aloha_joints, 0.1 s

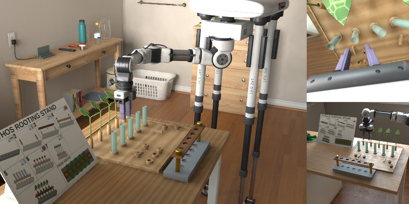R joints 54 93 -85 73 92 -95 -78, 828 -182 159, 0 1 -100, -99 -13 0, 38. Torso joints 648. Base. Camera 2021 689 775, -80 -49 -35, -53 85 2
[0.946, 1.621, -1.491, 1.281, 1.609, -1.660, -1.359, 0.35, 0.648, 0.000, 0.000, 0.000]

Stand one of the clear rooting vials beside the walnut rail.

[0.937, 1.612, -1.498, 1.247, 1.584, -1.641, -1.427, 0.35, 0.648, 0.000, 0.000, 0.000]
